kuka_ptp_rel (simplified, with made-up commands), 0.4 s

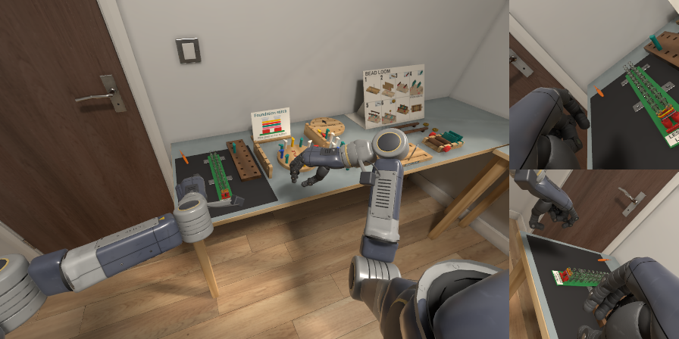R joints 42 41 -8 93 67 -106 -48, 493 -293 172, 22 27 -94, 60 72 35, 14, tips 15 32 124, 21 62 126, 3 61 125, -13 62 122, -27 64 110. L joints 16 70 -93 92 8 -78 86, 587 -7 98, 42 0 -91, -91 0 -42, 29, tips 16 -16 107, 16 -78 108, 7 -43 74, -10 -40 66, -21 -39 59. Torso joints 466. Base. Camera 114 -28 596, 72 -24 -65, -32 -95 0

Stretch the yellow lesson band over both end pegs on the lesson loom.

END
